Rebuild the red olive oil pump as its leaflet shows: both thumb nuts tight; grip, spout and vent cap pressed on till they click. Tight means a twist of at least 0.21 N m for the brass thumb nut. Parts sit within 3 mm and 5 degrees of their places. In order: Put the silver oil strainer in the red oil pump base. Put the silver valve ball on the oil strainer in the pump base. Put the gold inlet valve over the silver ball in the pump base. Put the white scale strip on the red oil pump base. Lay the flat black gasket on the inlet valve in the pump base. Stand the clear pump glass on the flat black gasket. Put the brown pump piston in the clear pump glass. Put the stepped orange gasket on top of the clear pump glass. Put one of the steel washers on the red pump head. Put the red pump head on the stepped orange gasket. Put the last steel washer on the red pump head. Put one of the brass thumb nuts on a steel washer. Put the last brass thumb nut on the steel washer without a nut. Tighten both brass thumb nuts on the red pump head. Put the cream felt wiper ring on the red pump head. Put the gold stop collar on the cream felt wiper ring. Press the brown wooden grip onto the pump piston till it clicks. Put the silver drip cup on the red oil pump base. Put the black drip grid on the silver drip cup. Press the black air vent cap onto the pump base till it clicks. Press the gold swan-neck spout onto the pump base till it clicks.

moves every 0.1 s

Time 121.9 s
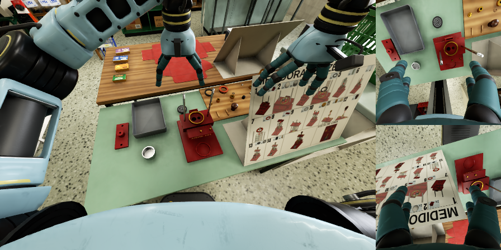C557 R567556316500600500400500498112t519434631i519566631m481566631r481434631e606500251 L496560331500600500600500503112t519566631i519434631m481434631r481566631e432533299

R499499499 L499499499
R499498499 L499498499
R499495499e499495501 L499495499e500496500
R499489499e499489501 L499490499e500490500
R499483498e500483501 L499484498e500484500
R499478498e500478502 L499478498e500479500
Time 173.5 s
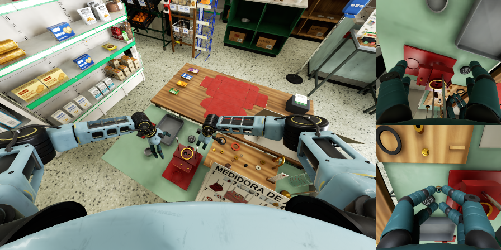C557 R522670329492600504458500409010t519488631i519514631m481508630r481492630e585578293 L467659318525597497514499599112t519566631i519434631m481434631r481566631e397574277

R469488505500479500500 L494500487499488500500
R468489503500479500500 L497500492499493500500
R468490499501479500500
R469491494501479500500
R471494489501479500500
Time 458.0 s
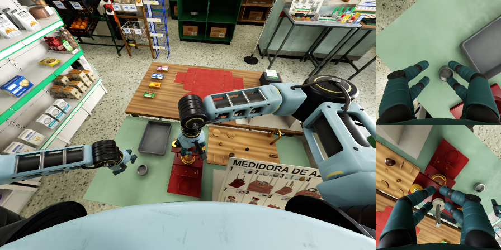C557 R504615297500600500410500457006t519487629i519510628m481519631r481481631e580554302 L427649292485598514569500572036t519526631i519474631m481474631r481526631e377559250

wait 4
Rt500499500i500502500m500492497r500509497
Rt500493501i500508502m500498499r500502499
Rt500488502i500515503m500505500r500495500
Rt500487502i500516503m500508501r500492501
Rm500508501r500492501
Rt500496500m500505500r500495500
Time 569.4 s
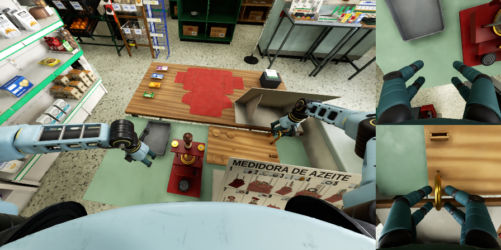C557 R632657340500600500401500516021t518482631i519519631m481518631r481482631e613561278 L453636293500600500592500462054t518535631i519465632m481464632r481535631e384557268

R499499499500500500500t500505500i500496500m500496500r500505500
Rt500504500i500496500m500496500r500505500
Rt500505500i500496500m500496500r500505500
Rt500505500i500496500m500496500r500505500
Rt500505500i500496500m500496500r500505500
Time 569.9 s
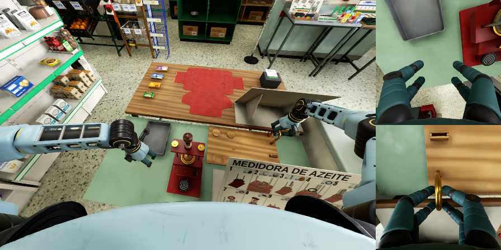C557 R632657340499600500401500516008t518489631i519513631m481514631r481488631e613561278 L453636293500600500592500462054t518535631i519465632m481464632r481535631e384557268

Rt500505500i500496500m500501500r500501500
R499498499t500505500i500496500m500501500r500500499
R499493499t500504500i500496500
R499486499i500496500
R500482499i500499499m500498499r500502499
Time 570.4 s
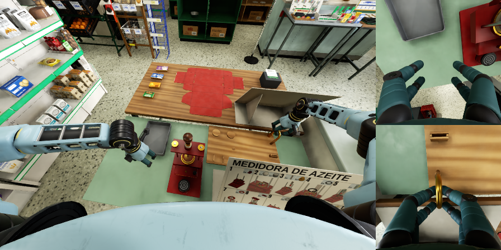C557 R632655340500600500401500516000t518494631i519509631m481515631r481488631e614560277 L453636293500600500592500462054t518535631i519465632m481464632r481535631e384557268

R499482499t500504498i500494497m500492497r500508497
R499487498t500509495i500487493m500485494r500515494
Rt500512493i500482490m500480491r500519491
Ri500483491
hold
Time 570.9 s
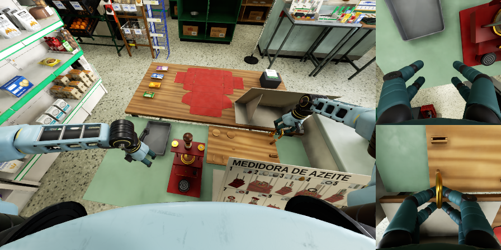C557 R632651340500600500401500516000t518497629i519506629m481512631r481491630e616557275 L453636293500600500592500462054t518535631i519465632m481464632r481535631e384557268

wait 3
R499498499
R499498499501499500500
R497497498501497500500
R496496497500494500500
R494495496500490500500
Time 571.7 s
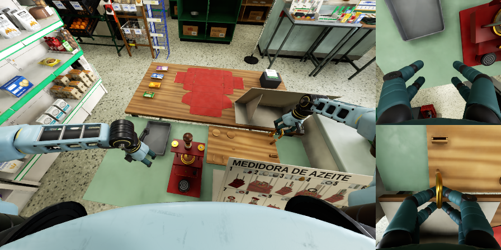C557 R631650340499600500401499512000t518497629i519506629m481512631r481491630e616557275 L453636293500600500592500462054t518535631i519465632m481464632r481535631e384557268

R492494496500486500500
R489493495500481500500
R486491493500477500500
R483489491500472500500
R481487490500468500500
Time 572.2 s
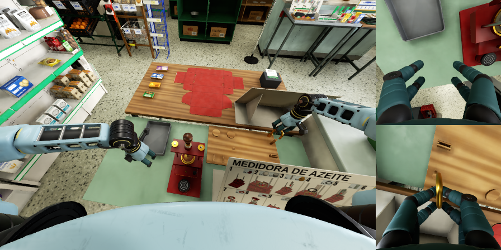C557 R627647338500600500402500482000t518497629i519506629m481512631r481491630e619554271 L453636293500600500592500462054t518535631i519465632m481464632r481535631e384557268

R478485489500464500500
R476484489500462500500
R473482488500460500500
R471481487500460501500e507491487
R469480485500459501500
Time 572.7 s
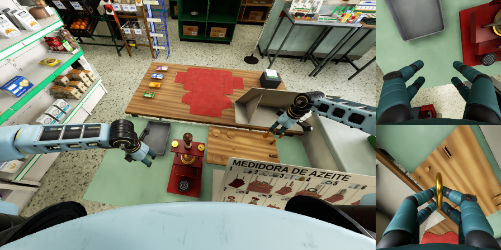C557 R616640333500600501429501430000t518497629i519506629m481512631r481491630e623551264 L453636293500600500592500462054t518535631i519465632m481464632r481535631e384557268

R467480484499459501500
R466479484499459500500
R465478484499459500500
R463477483500459500500
R462477483500459501500
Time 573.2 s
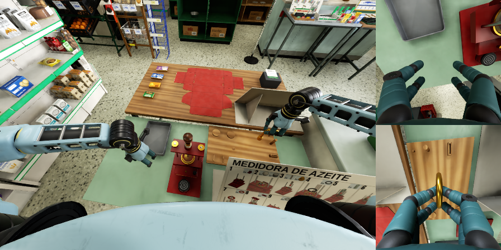C557 R601631326500600500485500401000t518497629i519506629m481512631r481491630e625549258 L453636293500600500592500462054t518535631i519465632m481464632r481535631e384557268

R462477483500459501500
R462477483499459501500
R462478482499459500500
R462477483499459500500e498493504
R463478483499459500500e498491505
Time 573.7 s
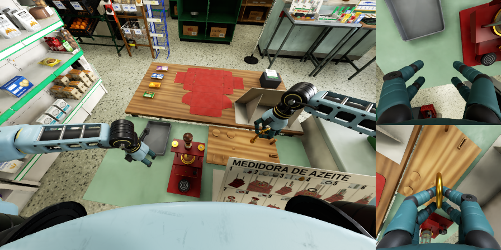C557 R584621319500600501547500412000t518497629i519506629m481512631r481491630e626548257 L453636293500600500592500462054t518535631i519465632m481464632r481535631e384557268

R463478483499458501500
R465478483499458501500
R466478484500459501500
R467479485500459500500
R467480485500459500500
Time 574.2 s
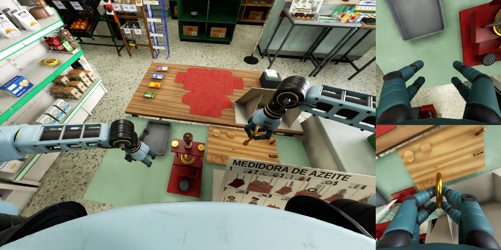C557 R569611312500600501591500458000t518497629i519506629m481512631r481491630e625544260 L453636293500600500592500462054t518535631i519465632m481464632r481535631e384557268

R469481485499459500500
R470481486499459501500e491489516
R472482486499459501500e492489515
R473482487500459501500e492488514
R474483487500459501500e490488515
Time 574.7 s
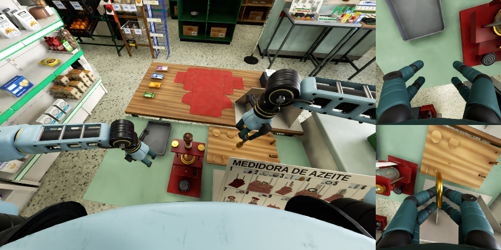C557 R556603306500600500598500522000t518497629i519506629m481512630r481491630e621540267 L453636293500600500592500462054t518535631i519465632m481464632r481535631e384557268

R475483487500459501500
R475483487500459500500
R476484488500459500500
R476485488500459500500
R476486487499459501500
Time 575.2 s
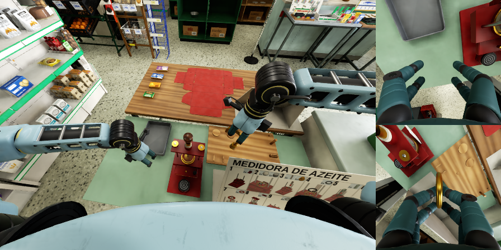C557 R545596301500600501565499576000t518497629i519507629m481512630r481491630e616535274 L453636293500600500592500462054t518535631i519465632m481464632r481535631e384557268

R476487487499459501500
R475489486499459501500e483489517
R475491485500459500500e481490518
R474493485500459500500e480489518
R473496483500459501500
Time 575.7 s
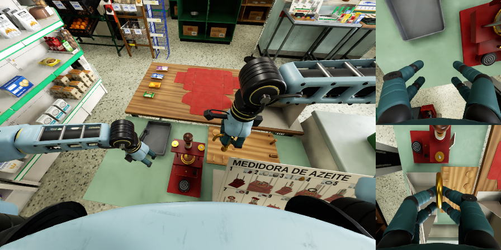C557 R533591295500600500506500600000t518497629i519507629m481512630r481491630e608531282 L453636293500600500592500462054t518535631i519465632m481464632r481535631e384557268

R471499482500459501500
R470502481500460501500
R469506480500460500500
R468511479499460501500
R468514479500461501500e464502522
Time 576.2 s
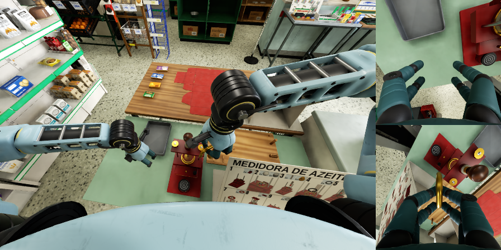C557 R521592288501600500451500587000t518497629i519507629m481512630r481491630e595530292 L453636293500600500592500462054t518535631i519465632m481464632r481535631e385557268

R469519480500463501500
R471522481500466501500
R473527483499469501500
R476530486500472501500
R480532490500476501500
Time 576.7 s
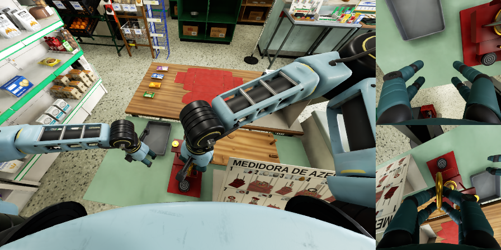C557 R507604279500600500411500545000t518497629i519507629m481512630r481491630e578534301 L453636293500600500592500462054t518535631i519465632m481464632r481535631e385557268

R483534493500480501500
R487535496500485501500
R490536498501488501500
R494534501501491501500
R496532503501494500500e488514502
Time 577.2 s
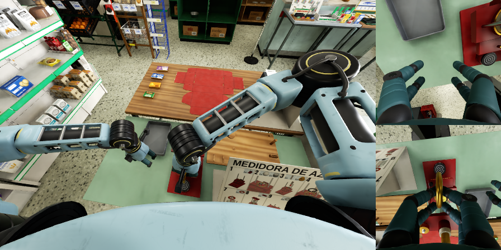C557 R501618277500600500403500523000t518497629i519507629m481512630r481491630e569542304 L453636293500600500592500462054t518535631i519465632m481464632r481535631e385557268

R497529503500496500500e492511502
R498526503500497501500
R499522503500497501500
R500518502
R500513501501498500500
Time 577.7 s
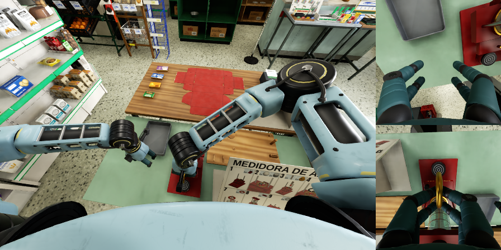C557 R499631279500600500401500516000t518497629i519507629m481512630r481491630e565547304 L453636293500600500592500462054t518535631i519465632m481464632r481535631e385557268

R500509500
R500505500
R500503500
hold
hold
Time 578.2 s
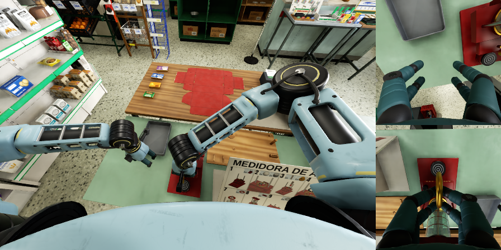C557 R498634280500600500401500515000t518497629i519507629m481512630r481491630e564549304 L453636293500600500592500462054t518535631i519465632m481464632r481535631e385557268

hold
hold
Rm500483492
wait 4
R502500500
R503500500
hold
hold
hold
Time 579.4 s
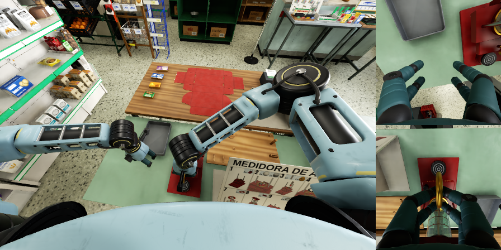C557 R499634280500600500401500515000t518497629i519507629m481512630r481491630e565549304 L453636293500600500592500462054t518535631i519465632m481464632r481535631e385557268

R501501499504500500500
R502502498508500500500
R502502498510499499500
R502501498510499499500
hold
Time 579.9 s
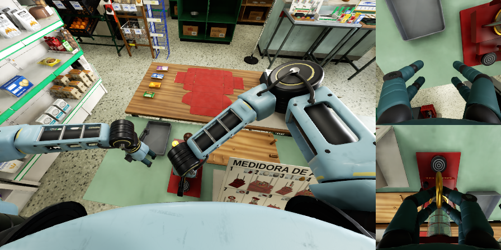C557 R499635280501599511401499514000t518497629i519507629m481512630r481491630e561548305 L453636293500600500592500462054t518535631i519465632m481464632r481535631e385557268

R501500499504500500500
hold
hold
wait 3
R501502498
R500505498
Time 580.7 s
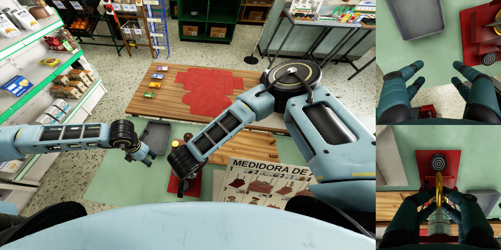C557 R499635280501599514401499514000t518497629i519507629m481512630r481491630e560548305 L453636293500600500592500462054t518535631i519465632m481464632r481535631e385557268

R500506498
R500505499
R501503499
hold
hold
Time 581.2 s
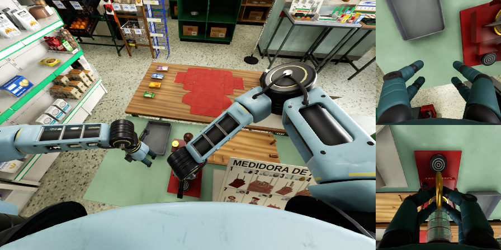C557 R499637280501599514401499514000t518497629i519507629m481512630r481491630e559549304 L453636293500600500592500462054t518535631i519465632m481464632r481535631e385557268

hold
hold
hold
hold
R501503499t500515492i500477486m500475486r500525485
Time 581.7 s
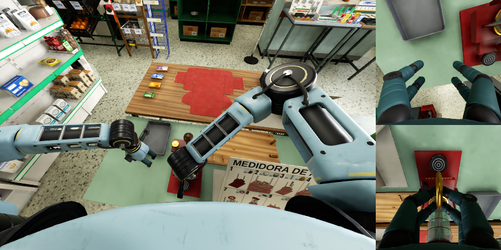C557 R499637280501599514401499514000t518497629i519507629m481512630r481491630e559549304 L453636293500600500592500462054t518535631i519465632m481464632r481535631e385557268

R501506499t500516491i500474484m500472484r500528483
R501507499t500517490i500474483m500471483
R501505499i500474483
R501506499m500472483
R501507498
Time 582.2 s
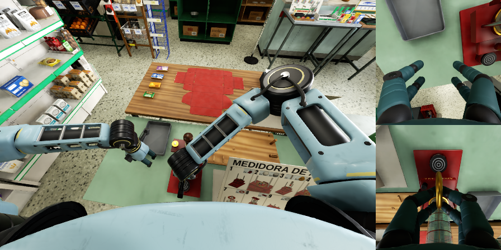C557 R499639280501599515401499514000t518498629i519507630m481511630r481492630e558550305 L453636293500600500592500462054t518535631i519465632m481464632r481535631e385557268

hold
Rr500528483
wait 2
R501504498
R501502498
R501500498
R501498498
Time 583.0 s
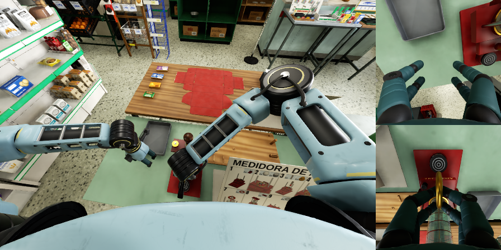C557 R499639280501599515401499514000t518497629i519507630m481511630r481492630e559550305 L453636293500600500592500462054t518535631i519465632m481464632r481535631e385557268

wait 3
R500499498
R500498498
hold
hold
Rt500508496i500486493m500485493r500515493
Rt500499500i500501500m500501500r500499500
